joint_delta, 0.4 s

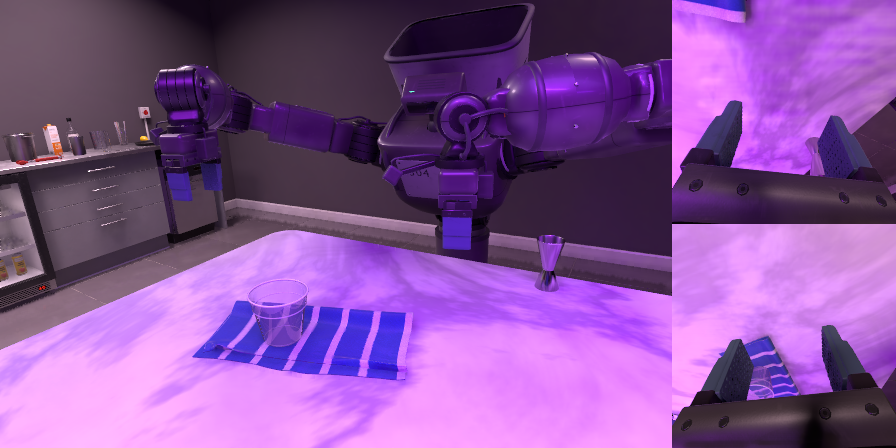R joints 131 67 -82 79 -75 98 -58, 785 -236 193, -1 -1 -100, -99 -17 1, 69. L joints 133 80 -89 115 107 -86 -10, 644 205 128, 0 1 -100, -95 -30 -1, 76. Torso joints 107. Camera 1250 420 348, -77 -57 -30, -58 81 -6

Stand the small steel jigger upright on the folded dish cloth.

R502501500501500501501500 L518670492645516487477496
